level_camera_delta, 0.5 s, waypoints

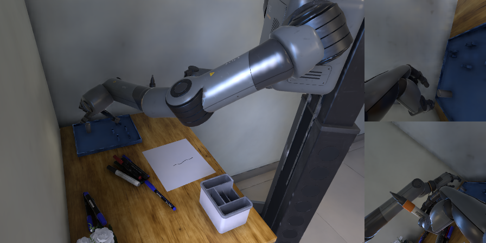R -83 438 754, -14 -5 -99, -99 -3 15, 12, tips 17 31 123, 25 59 125, 6 59 124, -14 43 56. L -346 542 819, -59 80 13, 0 16 -99, 18, tips 17 -22 124, 26 -70 125, 6 -43 75, -13 -40 67. Base. Camera 625, 3 56 83, 100 -5 0

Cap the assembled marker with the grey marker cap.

R501499499500500500488t504525491i499484494m500490495r500500500 L500516500500500500501t500500500i500500500m500500500r500500500 B500500500
